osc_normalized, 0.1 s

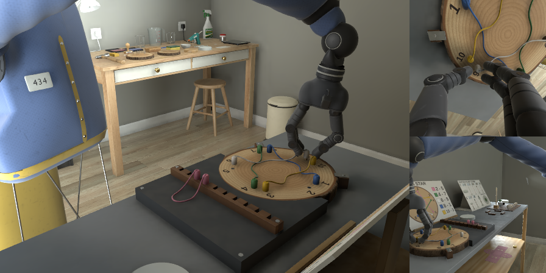R 812 175 31, -14 -6 -99, -97 -17 15, 20, tips 0 -23 177, 15 20 178, -15 18 178. Camera 958 -666 397, -43 82 -38, 89 46 -1

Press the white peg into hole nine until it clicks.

[0.019, 0.008, 0.029, 0.015, 0.037, -0.001, 0.76, 0.000, 0.000, 0.000, 0.000, 0.000, 0.000, 0.000, 0.000, 0.000]
